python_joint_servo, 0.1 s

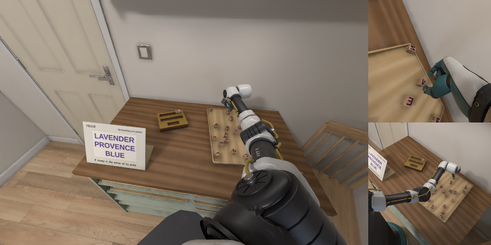R joints 30 56 50 43 -53 -17, 429 -764 911, -8 -24 -97, 94 -33 0, 18, tips 15 24 124, 15 70 125, 6 44 74, -10 40 66, -21 39 60. Torso joints 364. Base. Head -40 42. Camera 68 -60 1470, 55 -47 -69, -64 -77 1
arm.servo_j([0.520, 0.986, 0.870, 0.747, -0.929, -0.297])
arm.gripper.move(0.018)
arm.move_thumb(0.015, 0.024, 0.124)
arm.move_index(0.015, 0.070, 0.125)
arm.move_middle(0.006, 0.044, 0.074)
arm.move_ring(-0.010, 0.040, 0.066)
arm.move_little(-0.021, 0.039, 0.060)
torso.move(0.364)
base.move(0.000, 0.000, 0.000)
head.move(-0.698, 0.740)

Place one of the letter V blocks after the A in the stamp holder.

arm.servo_j([0.510, 0.982, 0.864, 0.752, -0.914, -0.299])
arm.move_little(-0.021, 0.039, 0.059)
head.move(-0.695, 0.739)
